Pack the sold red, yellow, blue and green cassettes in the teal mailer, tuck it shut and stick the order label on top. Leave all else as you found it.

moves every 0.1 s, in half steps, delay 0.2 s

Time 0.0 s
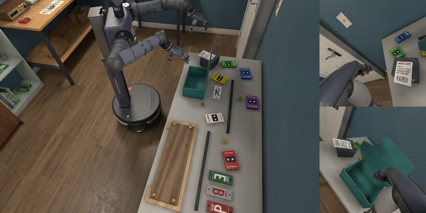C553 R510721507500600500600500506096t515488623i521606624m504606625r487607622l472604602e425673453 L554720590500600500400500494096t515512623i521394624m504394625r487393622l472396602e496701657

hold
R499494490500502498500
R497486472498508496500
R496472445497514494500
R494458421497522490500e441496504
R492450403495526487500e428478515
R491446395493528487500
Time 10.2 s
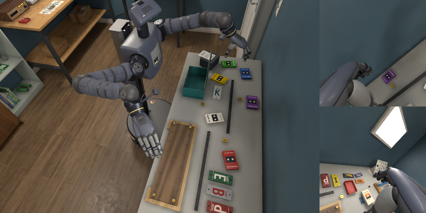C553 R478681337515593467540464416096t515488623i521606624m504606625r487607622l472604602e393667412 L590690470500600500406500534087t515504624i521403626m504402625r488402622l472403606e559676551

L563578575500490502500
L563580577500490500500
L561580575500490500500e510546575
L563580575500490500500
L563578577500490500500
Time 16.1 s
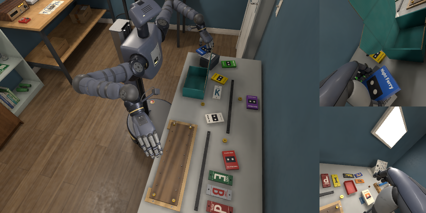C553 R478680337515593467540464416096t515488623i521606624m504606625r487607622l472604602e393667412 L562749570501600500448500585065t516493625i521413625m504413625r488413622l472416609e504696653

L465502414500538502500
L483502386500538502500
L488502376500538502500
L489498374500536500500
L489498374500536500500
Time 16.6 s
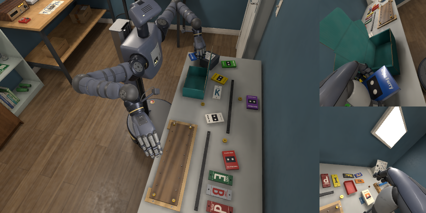C553 R478680338515593467540464416096t515488623i521606624m504606625r487607622l472604602e393667412 L549749549500600500483500598065t515493625i521413625m504413625r488413622l472416609e514700649

L489498374498538500500e622534384
L488498378498536500500
L487500388498534500500
L489500412498526500500
L494498443498516500500
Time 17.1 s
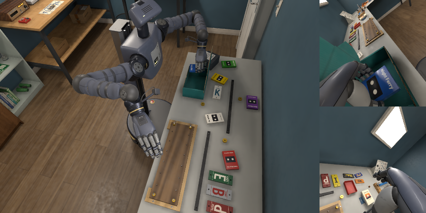C553 R478680337515593467540464416096t515488623i521606624m504606625r487607622l472604602e393667412 L546749515499600500517500599065t515493625i521413625m504413625r488413622l472416609e550711621

L496498476498508500500
L498498496
hold
L500500500
L500502500
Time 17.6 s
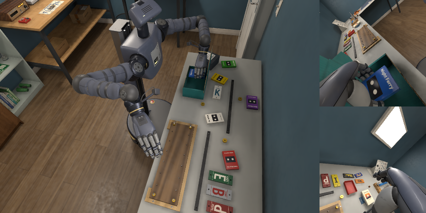C553 R478680337515593467540464416096t515488623i521606624m504606625r487607622l472604602e393667412 L545749505499600500528500596065t515493625i521413625m504413625r488413622l472416609e558713605

L500516500
L500532500
L500554500
L500570500
L500576500e492528503
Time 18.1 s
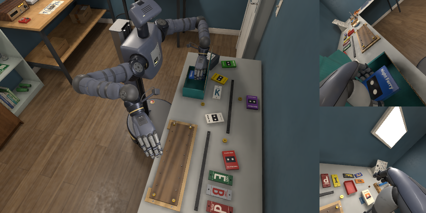C553 R478680337515593467540464416096t515488623i521606624m504606625r487607622l472604602e393667412 L545754505499600500528501596065t515493625i521413625m504413625r488413622l472416609e558715606

L498576500
L498568500500500498500
L500556500t500484499i499509500m500506499r500502500
L500538500t500495500i500503500m500502500r500501500
L500520500t500501500i500499500m500499500r500499500l500499500
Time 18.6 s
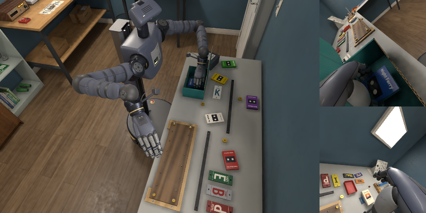C553 R478680337515593467540464416096t515488623i521606624m504606625r487607622l472604602e393667412 L545774504500600500528500596065t515493625i521413625m504413625r488413622l472416609e556723606

L500508500t500502500i500498500m500498500r500498500l500497500
Lt500502500i500496500m500496500r500496500l500496500
Lt500503500i500496500m500496500r500495500l501498500
Lt500509500i500493500m500492500r500492500l500490497
Lt500508500i500494500
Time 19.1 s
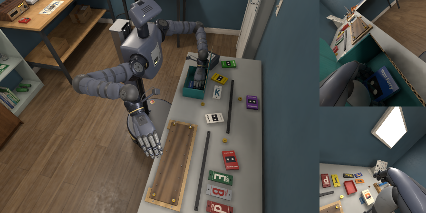C553 R478680337515593467540464416096t515488623i521606624m504606625r487607622l472604602e393667412 L545778504500600500528500596071t515496625i521409625m504409625r488410622l472412609e555726606

Ll500492497
R502502500t500504501i500496501m500496500r500496500l500497502 L500498500t500501500
R512514501500496502500m500495500r500495500 L500492500r500499500
R526532503500490504500t500504501i500494501m500495500r500495500l500497502 L500480500
R546556503501482508500t500505500i500496500m500495500r500495500l500496502 L500458500
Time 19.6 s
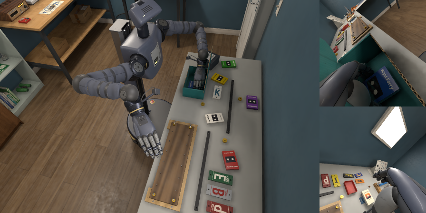C553 R478681337515593467540464416096t515490624i521603625m504604625r488604622l472603603e393667412 L545778504500600500528500596086t515504625i521403625m504403625r488403622l472402606e555726606

R564576502501474510500t500510502i500496501m500498500r500497500 L500436500
R574588502501472512500t500502500i500499500m500498500l500499501 L500416500
R578592504501470512500 L502402500e514448497
R580592506501470510500 L500392500500502502500
R580588506499470510500 L500386500500504502500
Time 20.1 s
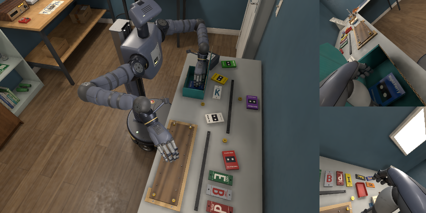C553 R494700338513595471560469426085t515498625i521597626m504599625r488599622l472599605e399673404 L545761504500600500528500596086t515504625i521403625m504403625r488402622l472402606e557720606

R585580511499470512500 L500382500500506500500
R591572515501470512500 L500382500500508500500
R591564519501472510500e587646457 L500386500502508500500
R590556521501474510500e601642474 L502392500502506500500
R596550526501472510500e616612488 L500390500500506500500
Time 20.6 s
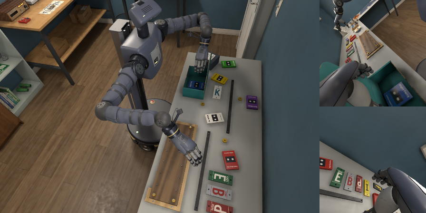C553 R517722342510596475582477447087t515496624i521597626m504598625r488599622l472597606e415694390 L545729505500600499533500594086t515504625i521403625m504403625r488402622l472402606e560706603

R603552531499470512500 L500384502500506502500
R607556531499470512500 L510386503500508500500
R607556531501470510500 L519398506500508500500e501448472
R604558529501470510500 L545428515500508500500e497462488
R604556529499470512500 L576458524500508500500
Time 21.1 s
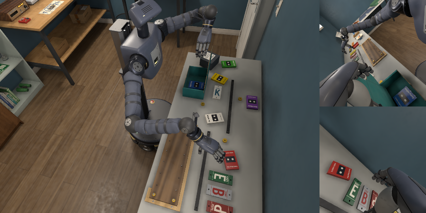C553 R545737349506597478595487471087t515496624i521597626m504598625r488599622l472597606e446722388 L546698505500600500539500592086t515504625i521403625m504403625r488402622l472402606e562691595

R602554528499470512500 L601482532500506500500
R598552528499472510500 L615496536500506500500
R578542522499478508500 L617502536500508500500
R551528513500484504500 L611506533502508500500
R526514505500492502500 L592524527502506498500
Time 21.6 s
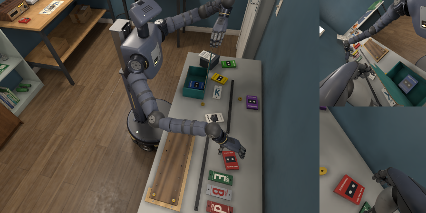C553 R572753357501598479600499499087t515496624i521597626m504598625r488599622l472597606e476725395 L571690513499600499545501589086t515504625i521403625m504403625r488402622l472402606e562687593

L568548521500506498500e505514494
R500500500 L543578512500508498500e503530508
L518606506500508498500
L504620502500508498500
L500622500500506500500
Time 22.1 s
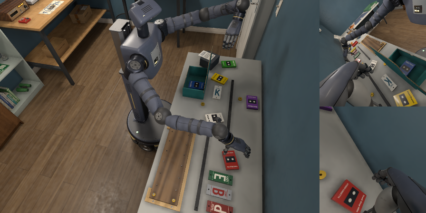C553 R577755358500598479600501504087t515496624i521597626m504598625r488599622l472597606e484723399 L590703519499600500552500585086t515504625i521403625m504403625r488402622l472402606e564691591

L498620500500506500500e494554521
L500620500500508500500
L500618500500508500500
L500614500500506500500
L500592500500504500500
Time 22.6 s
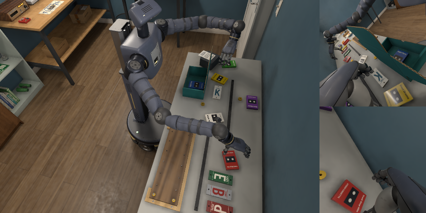C553 R577755358500598479600500504087t515496624i521597626m504598625r488599622l472597606e484723399 L590737519500600500558500581086t515504625i521403625m504403625r488402622l472402606e562708596

L498562500500504500500
L498532500
hold
hold
hold
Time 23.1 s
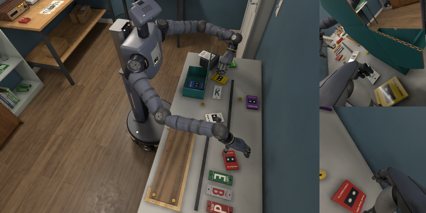C553 R577755358500598479600500504087t515496624i521597626m504598625r488599622l472597606e484723399 L590756519499600500561500579086t515504625i521403625m504403625r488402622l472402606e561718597

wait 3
L500498502
hold
hold
R498520500 L500520500e500500502
R498544500 L500546500
R498568500 L500568502
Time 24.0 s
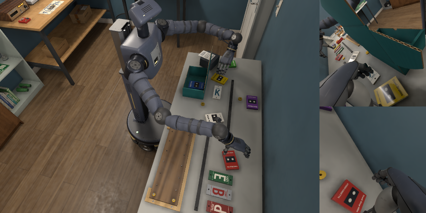C553 R577755358500598479600500504087t515496624i521597626m504598625r488599622l472597606e484723399 L590755519500600500561500579086t515504625i521403625m504403625r488402622l472402606e561718597

R498580502 L500580502
R498576502 L500576500
R500560500t500504500i500497500m500496500r500496500l500496502 L500562500t500497500i500504500m500504500r500503500l500503502
R500538500t500512500i500489500m500488500r500488500l500489503 L500540500t500489500i500512500m500512500r500511500l500510504
R498522500t500512500i500489500m500488500r500488500l500489503 L500522500t500489500i500511500m500512500r500511500
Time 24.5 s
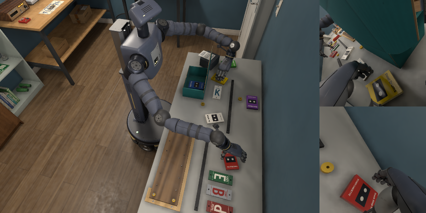C553 R577773358500598479600501504087t515496624i521597626m504598625r488599622l472597606e483731402 L590773519499600500561500579086t515504625i521403625m504403625r488402622l472402606e559725597

Rt500511500i500490500m500488500r500488500l500492501 L500508500t500490500i500511500m500512500r500511500l500509502
R500502502t500501500i500501500m499500500r500496500l500499500 Lt500501500i500499500m500500499r500505500
Rt500509500i500497500m500499500 L500502500t500493500i500502500m500500499r500500499
Rt500518499i500494500m500498499r500501500 Lt500483500i500505500m500502500r500501500
Rt501521499i500491500m501495499 Lt500478499i500510500m500505500
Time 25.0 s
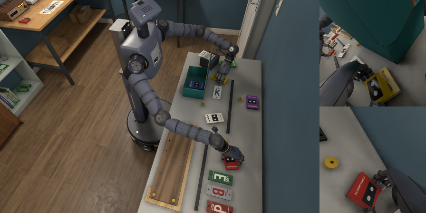C553 R577779358501598479600500504067t515505624i521587626m504587625r488584622l472585609e483733403 L590779519500600500561500579067t516497625i521414626m504414625r488415622l472415610e558728596

Rt501521498i500488499m501492499r500497500l500499500 Lm500506500
Rr500495500l500498500 Lt500480498i500512499m500507499l500502500
hold
Rr500497500
Li500511500
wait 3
L500502500
hold
hold
R500490500 L500494500
R500476500 L500480500
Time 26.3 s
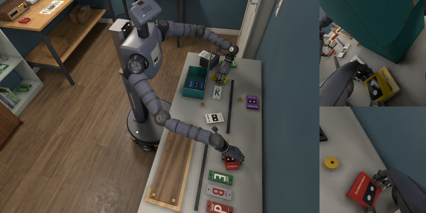C553 R577779358501598479600500504065t515507624i521587625m504588625r487584622l472584609e483733403 L590779519500600500561500579065t516494624i521414626m504414625r487414622l472417609e558728596

R500450498 L500452500e505476507
R498424502 L500428502e509464507
R491412511500496500500 L500408502
R481416526502492500500 L498394500
R461440552504484502500 L500382500500496500500
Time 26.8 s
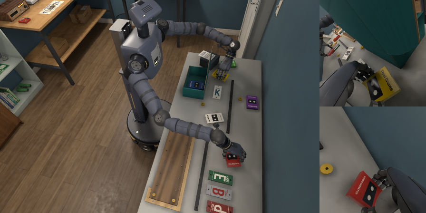C553 R576766359501598479600500504065t515508624i521587625m504588625r487583622l472584609e483730401 L590767519499600500561500579065t516494624i521414626m504414625r487414622l472417609e559723597

R442464580506476503500e426512472 L500376500500494500500e510446501
R428480597508472503500 L498374500500494500500e511440495
R423488605508470505500 L498374500500492500500
R423492607508468505500 L500374500500492500500
R423490607510468505500 L502374502500492500500
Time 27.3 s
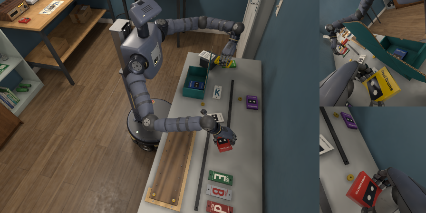C553 R562754378503599483597501524065t515508624i521587625m504588625r487583622l472584609e468730394 L590734519500600500557500582065t516494624i521414626m504414625r487414622l472417609e562710597

R423490607510468505500 L500374500500492500500e504432478
R423490607510468505500 L494376497500492500500
R423490607510468505500 L481392494500492500500
R423490609510468505500 L461416488500492500500
R423490609510468505500 L430450479500494500500
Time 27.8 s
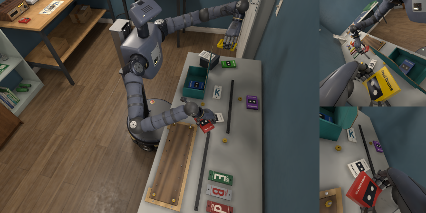C553 R541751407503599490586503552065t515508624i521587625m504588625r487583622l472584609e449731391 L589700519500600500551500586065t516494624i521414626m504414625r487414622l472417609e563693592

R423488607508470505500 L401478470500494500500
R425490605508470505500 L385492466500492500500e494494521
R430490597510470505500 L381498464500492500500
R446492575508478503500 L387508464500492502500
R467496551506486503500 L399520466500492502500
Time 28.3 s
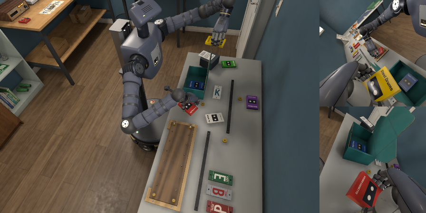C553 R520748437501600497567502574065t515508624i521587625m504588625r487583622l472584609e439728390 L565690511501600500544500590065t516494624i521414626m504414625r487413622l472417609e562687593

R485498527504492502500 L428552477500492502500
L457584486500492502500e500534522
L482608494498492502500e497548532
L496620500498492500500e494556538
L500626502500492500500
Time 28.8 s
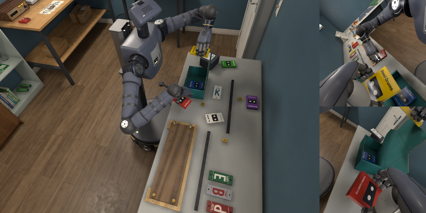C553 R513747446500600500559500581065t515508624i521587625m504588625r487583622l472584609e438729390 L545704504500600500537500593065t516494624i521414626m504414625r487413622l472417609e562690595

L500624500500492500500
L500622500500492500500
L500614500500494500500
L500586502500496500500
L500554502
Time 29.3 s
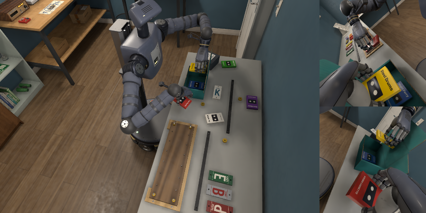C553 R514747446500600500559500581065t515508624i521587625m504588625r487583622l472584609e438729390 L545738505500600500530500595065t516494624i521414626m504414625r487413622l472417609e560707603

L498526500498498498500
hold
L500498500500500500500
Lt499479498i499511499m501507499r501503500
hold
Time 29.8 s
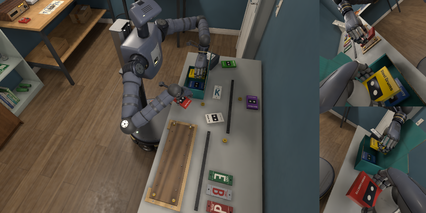C553 R514747446500600500559500581065t515508624i521587625m504588625r487583622l472584609e438729390 L545749505500600500528500596065t516494624i521414626m504414625r487413622l472417609e558713605

L500502500
L500512500
L500528500
L500548502e495512508
L500562502e493520505
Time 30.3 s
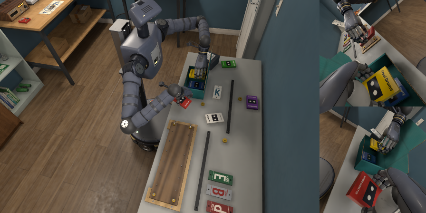C553 R514747446500600500559500581065t515508624i521587625m504588625r487583622l472584609e438729390 L545751505500600500528500596065t515494624i521414625m504414625r488414622l472417609e558714605

L500568500
L498568500
Rt502521498i499488500m499492499r501499500 L498558500
L500546500t500484500i500508500m500505500r500502500
L500532500t500495500i500503500m500502500r500501500
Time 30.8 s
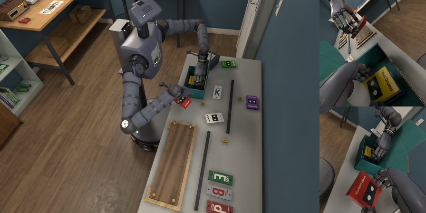C553 R514747446500600500559500581065t515508624i521587625m504588625r487583622l472584609e438729390 L545768505500600500529500596065t515494624i521414625m504414625r488414622l472417609e556721606

L498518500t500501500i500499500m500499500r500499500l500499500
L500506500t500502500i500498500m500498500r500498500l500497500
Lt500502500i500496500m500496500r500496500l500497500
L500500500t500503500i500496500m500495500r500495500l500496500
Rt499520498 Lt500507500i500491500m500491500r500491500l500490497
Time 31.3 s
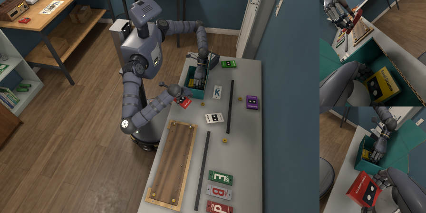C553 R514747446500600500559500581065t517508624i521588625m503588625r488582622l472584609e438729390 L545774505500600500529500596069t515497624i521412625m504412625r488412622l472415609e555724606

hold
Ll500492497
Ll500497499
Rr501497500 L500492502l500498499
L500480502
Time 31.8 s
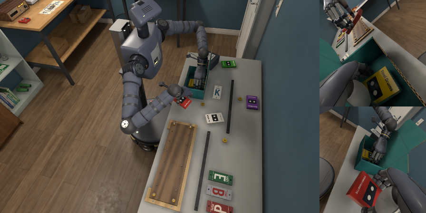C553 R514747446500600500559500581065t516508624i521587625m503588625r488582622l472584609e438729390 L545774505500600500528500596086t515504624i521403625m504403625r488403622l472403606e555724606

L500458500
R500498504 L500436502
R508498519498496498500 L501422506
R520500540498492496500 L504420519500498500500r500499500
R537502572497488494500 L513438546500496500500e486460543
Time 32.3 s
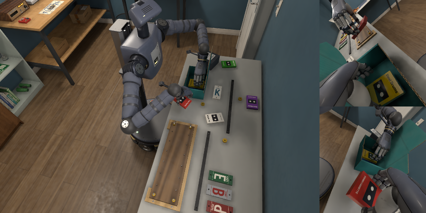C553 R514747447500600500559500581065t516508624i521587625m503587625r488582622l472584609e438729390 L545763505500600500529500596086t515504624i521403625m504403625r488402622l473405607e556721606

R550502598495484491500 L523462575500496500500
R559500613495482489500 L530484600500494502500
R559502617495482487500 L533496614500494502500
R559502615495480487500 L532500618502494500500
R557502612495480489500 L532500618502492500500
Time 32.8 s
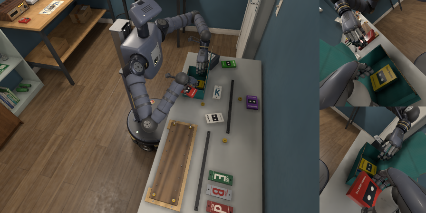C553 R527748470507600497547500588065t516508624i521587625m503587625r488582622l472584609e465740398 L550751523500600499524501597086t515504624i521403625m504403625r488402622l473405607e549712621

R557500610495482489500 L532500616500492500500
R554500604497484490500 L534500616500494500500
R540502580499486492500 L537502612502494500500
R527502551499490494500 L542502601502492500500
R514500522 L557502568502492500500
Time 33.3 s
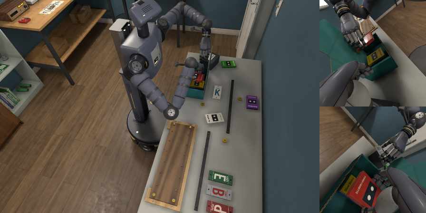C553 R542748500517598494531501595065t516508624i521587625m503587625r488582622l472584609e495742419 L559751556500600499518501598086t515504624i521403625m504403625r488402622l473405607e525704644

L577504534500494500500
L599508500500494500500
L613510477502494500500e583528450
Rt498521498m501492499r499498499 L618510466502492500500e589528437
L618508464502492498500e584528430
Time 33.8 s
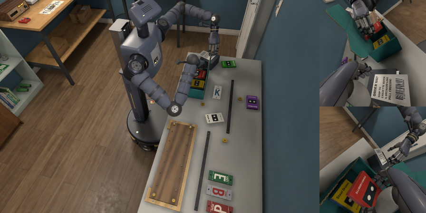C553 R545749505520598494528501596065t516508624i521587625m503587625r488582622l472584609e500742424 L580753568500600499511501599086t515504624i521403625m504403625r488402622l473405607e524704644

L612510467502494498500e578522426
L604508468500494498500
L581506474500494498500
L552504483
L525500492
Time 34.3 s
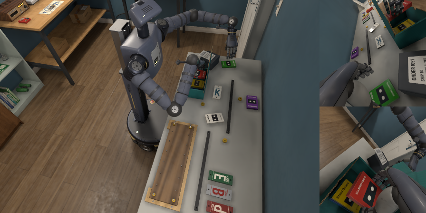C553 R545749505520598494528500596065t514508624i521587625m504587625r488583621l472584609e500742424 L610755560499600499505501600086t515504624i521403625m504403625r488402622l473405607e546711625

Rt501521498
hold
hold
R500516500 L498520500
R500536500 L496544500
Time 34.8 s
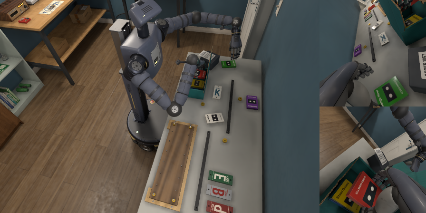C553 R545749505520598494528500596065t515508624i521587625m504587625r488582621l472584609e500742424 L615756559500600500504500600086t515504624i521403625m504403625r488402622l473405607e551712619

R500556500 L494568501500498500500
R500570500 L494580501
R500568500 L496576502
R498558500t500516499i500491500m501494499r500498500 L498560500t500495500i500504500m500504500r500503500l500505502e501516494
R498540500t500505500i500497500m500498500r500499500 L498540498t500488500i500512500m500512500r500511500l500512502
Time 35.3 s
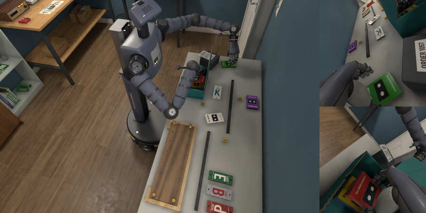C553 R545762505519598494528501596065t515508624i521587625m504587625r488582621l472584609e495748423 L614771559500600500503500600086t515504624i521403625m504403625r488402622l473405607e550717620

R498522500t500499500i500501500m500501500r500501500l500501500 L498522498t500488500i500512500m500512500r500511500l500512502
R500510500t500498500i500502500m500502500r500503500l500503500 L500510500t500489500i500512500m500512500r500511500l500505500
R500502500t500497500i500503500m500503500r500504500l500504500 L500502502t500497500i500500501m500499500r500505500l500497500
R500500500500498500500t500496500i500504500m500504500r500505500l501502500 Lt500489500i500503500m500499500r500501500
Rt500491500i500508500m500508500r500513500l500510497 Lt501480500i500507500m500501500r500501500
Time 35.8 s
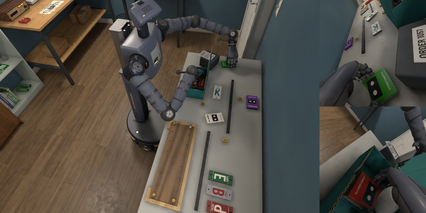C553 R545770505520598494528500596069t515505624i521589625m504589625r488584621l472586609e491752423 L614779558500600500503500600066t515495624i521414625m504414625r488414622l473417609e550720619

R500500500500500500500i500506500m500506500 Lt501479499i500509499m500504499
Rt500496500r500508500l500508497 Lt501479498i500512499m500507499l500503500
hold
hold
hold
R500486500 L500492500
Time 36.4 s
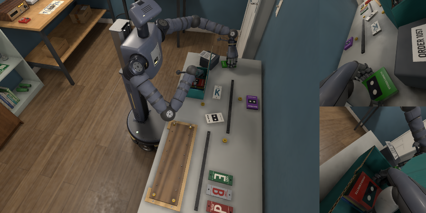C553 R545770505520598494528500596086t515496624i521597625m504597625r487598621l472598606e491752423 L614779559500600500503500600065t515493624i521413625m504413625r488413622l473416609e549720619

R500470500 L500478500
R500444500 L500452500
R500424500t500504500i500496500m500496500r500495500l500497501 L500428498
R498426500t500512500i500488500m500488500r500487500l500490504 L500406498
R498444500t500512500i500488500m500488500r500487500l500492503 L500392500e503460506
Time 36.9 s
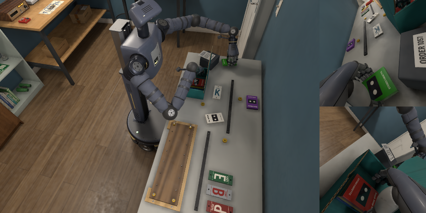C553 R545761505520598494528500596085t515496624i521597625m504597625r487598621l472598606e494749423 L614772559500600500503500600065t516493624i521413625m504413625r488413622l473416609e549718620

R500470500t500511500i500489500m500488500r500487500l500490502 L500382500e506454503
Rt500511500i500488500m500488500r500488500l500487500 L500378500e508454497
Rt500510500i500488500m500488500r500488500l500489500 L498378500t499479499
Rt500509500i500488500m500488500r500488500l500489500 L500386500
Rt500510500i500494500m500495500r500495500l500495500 L500412500
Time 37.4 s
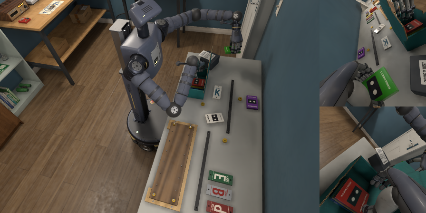C553 R545751505520598494528500596048t515514625i521577626m504577625r487577621l472580609e499743423 L614741559500600500503500600065t516493624i521413625m504413625r488413622l473416609e550707621

Rt500509500i500495500m500495500r500496500l500496500 L500442498
Rt500503499i500496499l500496500 L500472500
Rt500502500i500498500m500497500
Rt500505499i500497500
Rt501513497i500494499m500498499
